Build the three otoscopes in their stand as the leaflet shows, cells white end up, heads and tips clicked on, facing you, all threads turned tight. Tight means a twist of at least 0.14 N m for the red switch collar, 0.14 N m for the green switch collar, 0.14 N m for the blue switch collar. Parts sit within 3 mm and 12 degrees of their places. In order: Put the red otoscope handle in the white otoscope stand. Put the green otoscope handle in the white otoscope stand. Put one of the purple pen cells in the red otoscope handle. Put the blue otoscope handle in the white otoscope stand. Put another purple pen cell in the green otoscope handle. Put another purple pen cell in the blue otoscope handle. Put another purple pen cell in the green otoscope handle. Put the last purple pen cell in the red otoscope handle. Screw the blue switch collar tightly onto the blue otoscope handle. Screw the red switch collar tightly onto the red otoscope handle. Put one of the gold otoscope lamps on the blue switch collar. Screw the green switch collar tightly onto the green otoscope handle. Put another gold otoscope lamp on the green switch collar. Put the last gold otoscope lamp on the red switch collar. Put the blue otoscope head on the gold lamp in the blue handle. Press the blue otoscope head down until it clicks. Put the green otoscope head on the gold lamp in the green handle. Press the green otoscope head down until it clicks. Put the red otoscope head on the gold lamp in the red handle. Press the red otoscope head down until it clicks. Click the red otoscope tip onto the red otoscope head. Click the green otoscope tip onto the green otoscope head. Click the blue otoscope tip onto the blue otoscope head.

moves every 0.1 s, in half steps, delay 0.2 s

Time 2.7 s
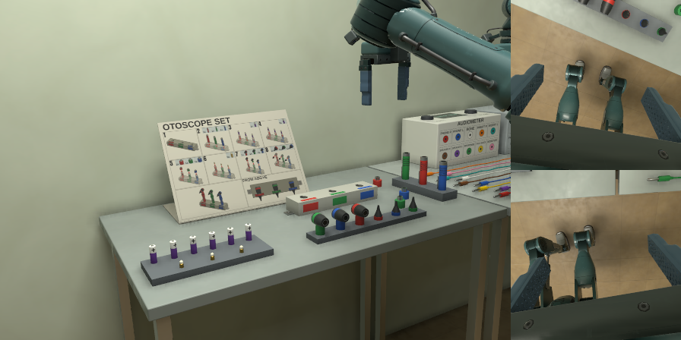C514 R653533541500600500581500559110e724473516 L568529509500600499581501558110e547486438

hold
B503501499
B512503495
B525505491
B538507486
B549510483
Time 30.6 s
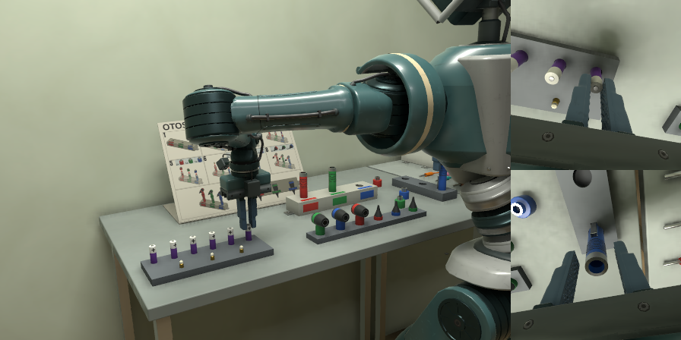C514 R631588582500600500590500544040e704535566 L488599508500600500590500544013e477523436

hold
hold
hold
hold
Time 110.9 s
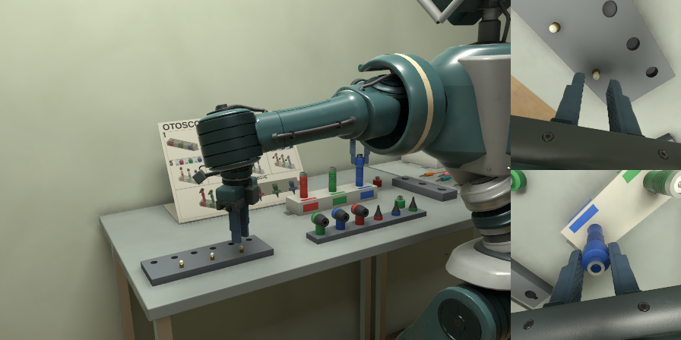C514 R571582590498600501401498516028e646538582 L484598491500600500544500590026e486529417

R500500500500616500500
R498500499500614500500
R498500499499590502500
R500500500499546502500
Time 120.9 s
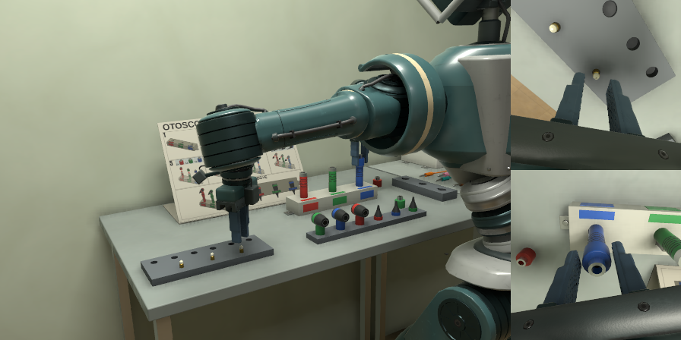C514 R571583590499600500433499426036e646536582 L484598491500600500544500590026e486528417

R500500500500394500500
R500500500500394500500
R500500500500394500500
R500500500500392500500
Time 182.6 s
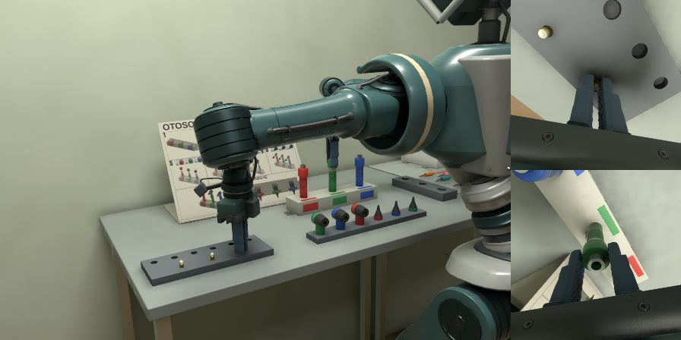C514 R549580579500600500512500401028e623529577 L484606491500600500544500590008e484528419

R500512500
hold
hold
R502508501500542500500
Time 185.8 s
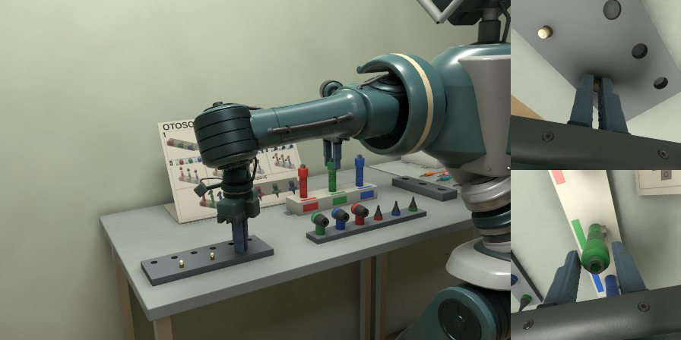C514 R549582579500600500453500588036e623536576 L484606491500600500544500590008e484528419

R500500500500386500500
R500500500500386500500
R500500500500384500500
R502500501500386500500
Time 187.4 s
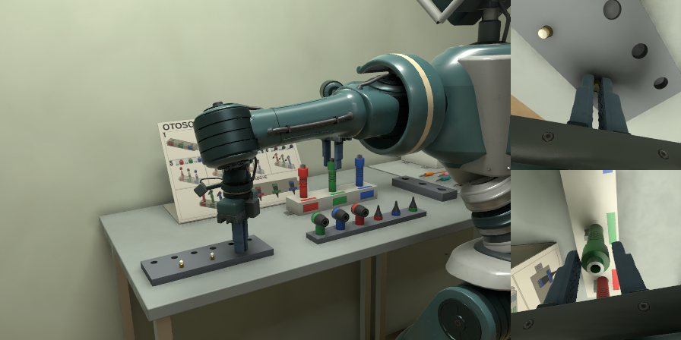C514 R549582579499600500562500421036e624530577 L484606491500600500544500590008e484528419

R500500500501386498500
R500500500498386499500
R500500500498386499500
R500500500500384500500
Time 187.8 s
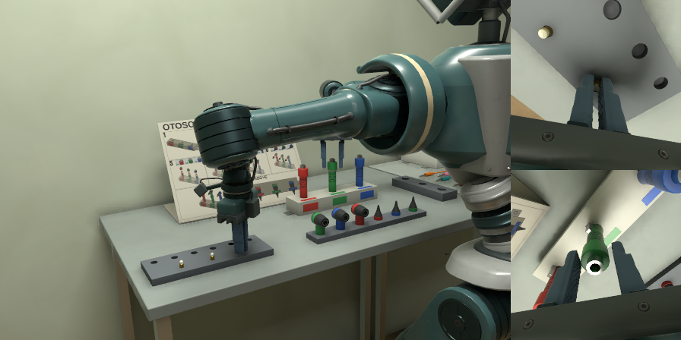C514 R549581579500600500600500492036e624528577 L484606491500600500544500590008e484528419

R498500499500384500500
R500500500500386500500
R500500500500386500500
R500500500500392500500
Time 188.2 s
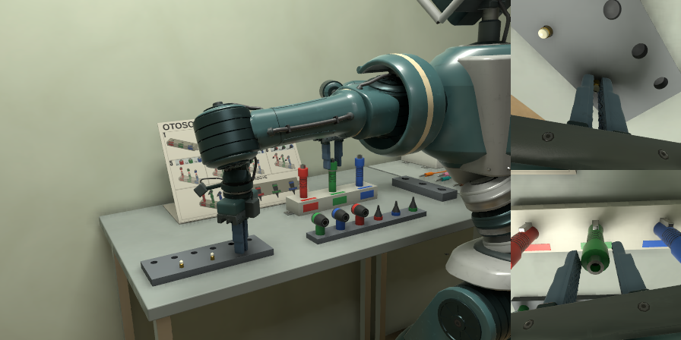C514 R549582579500600500573500568036e624528577 L484606491500600500544500590008e484528419

R500500500500430500500
hold
hold
R500500500500500500487
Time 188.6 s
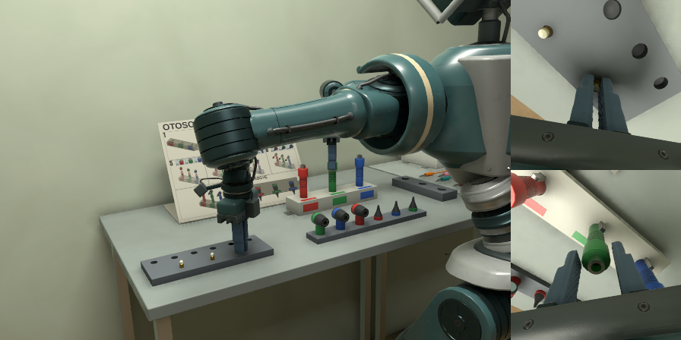C514 R549582579499600500520500598036e624527577 L484606491500600500544500590008e484528419

hold
hold
hold
R500500500500508500500
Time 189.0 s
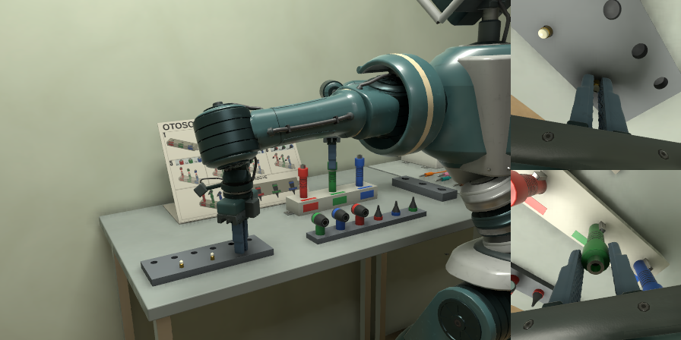C514 R549582579499600500519500598028e624527577 L484606491500600500544500590008e484528419

R500500500500546500493
R500500500500588500500
R500500500500610500500
R500500500500616500500
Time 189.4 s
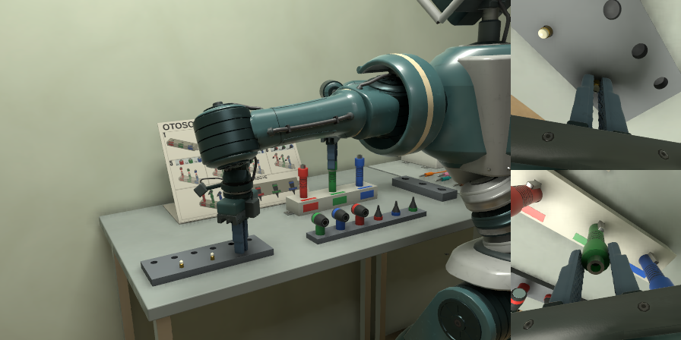C514 R549582579499600500532500595028e624527577 L484606491500600500544500590008e484528419

R500500500500616500500e498512499
R500500500500614500500
R502500501500614500500
R502500501500616500500
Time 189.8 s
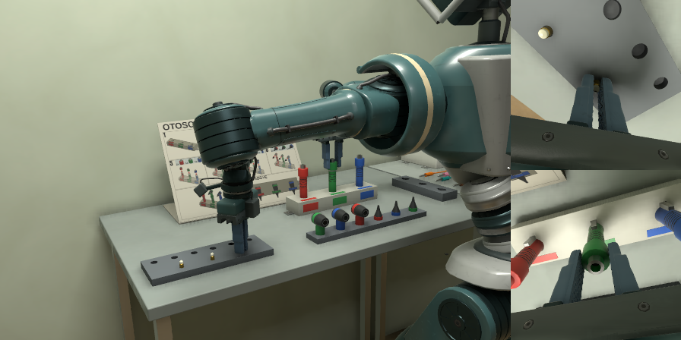C514 R549582579499600500595501532028e624529577 L484606491500600500544500590008e484528419

R502500501500616500500
R500500500500614500500
R500500500500614500500
R500500500500614500500
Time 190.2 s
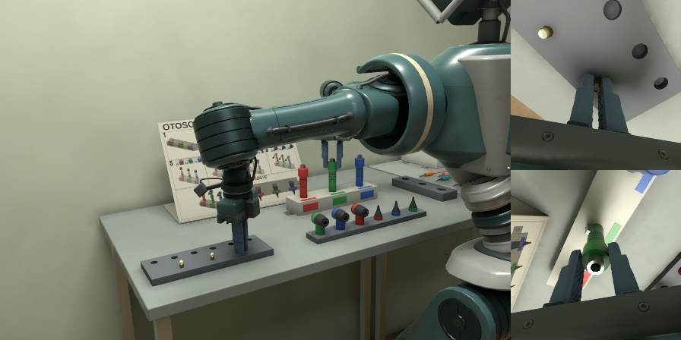C514 R549582579499600500587501451028e624530577 L484606491500600500544500590008e484528419

R500500500500616500500
R500500500500616500500
R500500500500616500500
R500500500500616500500
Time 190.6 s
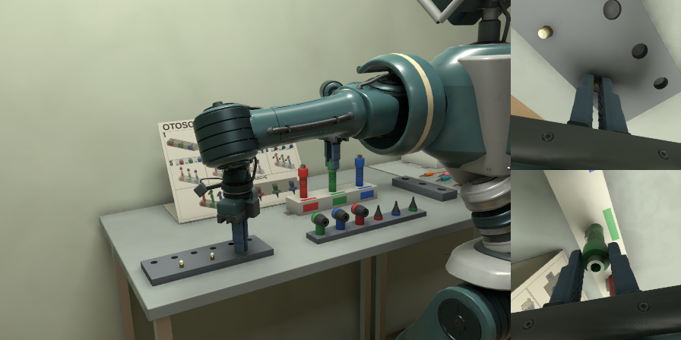C514 R549582579499600500533500406028e624531577 L484606491500600500544500590008e484528419

R500500500500614500500
R500500500500614500500
R500500500500616500500
R501500498500616500500
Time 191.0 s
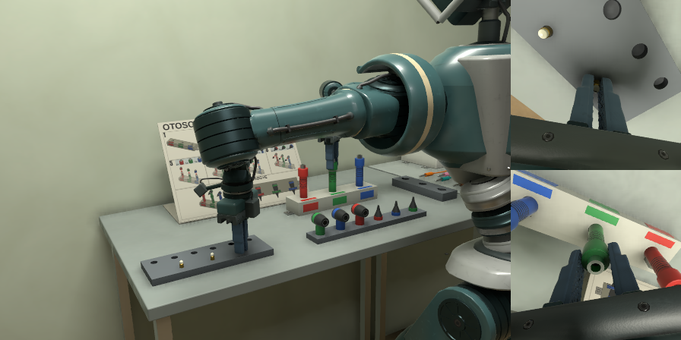C514 R549582579500600500444500417028e624532577 L484606491500600500544500590008e484528419

R501500498500614500500
R500500500500614500500
R500500500500614500500
R500500500500614500500
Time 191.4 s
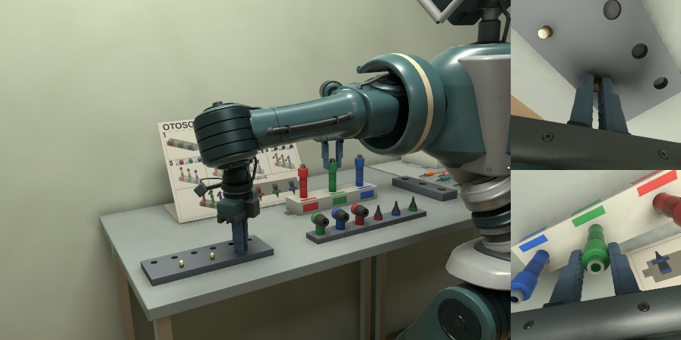C514 R549582579500600500401500486028e623533577 L484606491500600500544500590008e484528419

R500500500500616500500
R500500500500616500500
R500500500500614500500
R500500500500606500500
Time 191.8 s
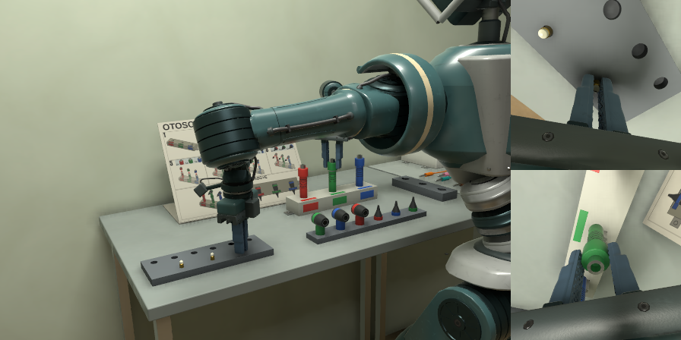C514 R549582579500600500423500564028e623534576 L484606491500600500544500590008e484528419

R500500500500568500500
R500500500500528500500
hold
hold
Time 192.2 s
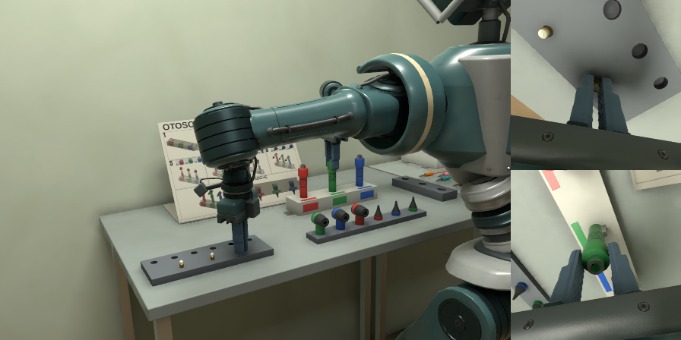C514 R549582579500600500474500597028e623536576 L484606491500600500544500590008e484528419

R500500500500500500510
R500500500500500500508
hold
hold
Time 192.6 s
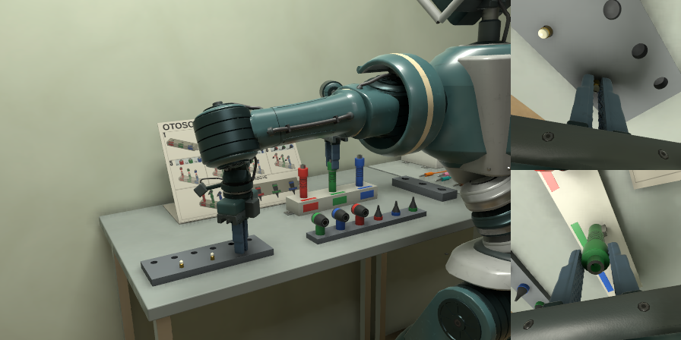C514 R549582579500600500475500597032e623536576 L484606491500600500544500590008e484528419

R500500500500492500500
R500500500500454500500
R500500500500412500500
R500500500500390500500
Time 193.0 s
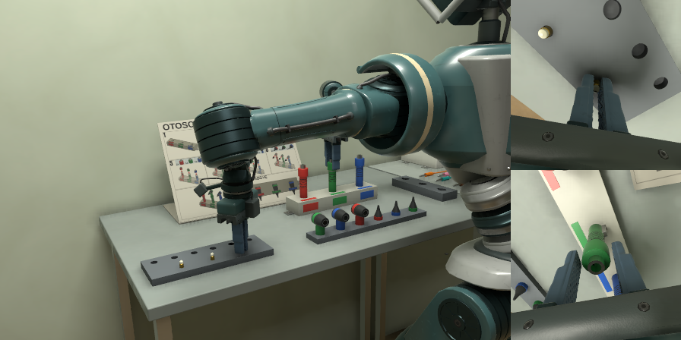C514 R549582579500600500469500595036e623536576 L484606491500600500544500590008e484528419

R500500500500386500500
R500500500500384500500
R500500500500384500500
R500500500500386500500
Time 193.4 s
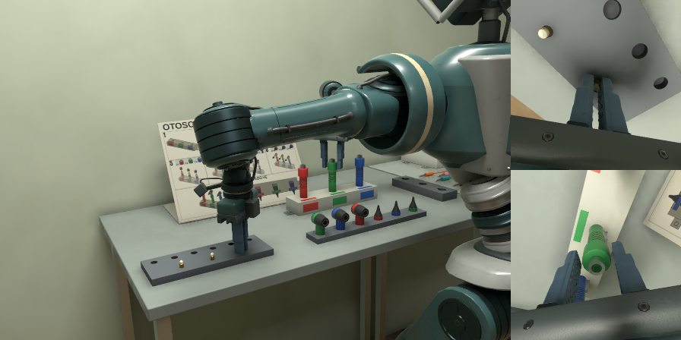C514 R549582579500600499411500546036e623534576 L484606491500600500544500590008e484528419

R500500500500384500500
R500500500500384500500
R500500500500386500500
R500500500500386500500
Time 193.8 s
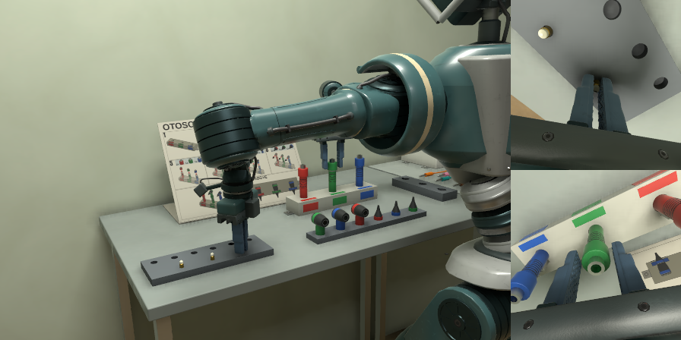C514 R549582579500600500403500475036e623532577 L484606491500600500544500590008e484528419

R500500500500384500500
R500500500500386500500
R500500500500386500500
R500500500500386500500
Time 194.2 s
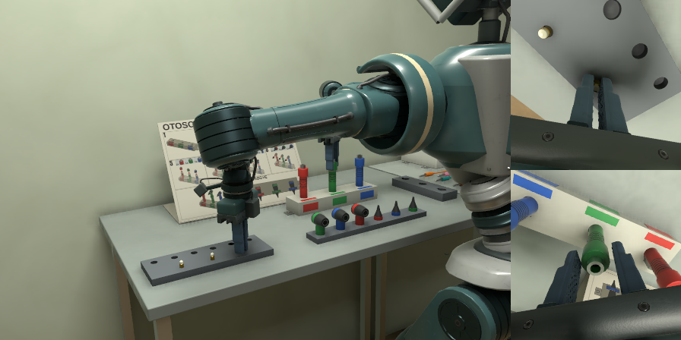C514 R549582579500600500463500407036e623531577 L484606491500600500544500590008e484528419

R500500500500386500500
R500500500500384500500
R500500500500384500500
R502500501498384499500
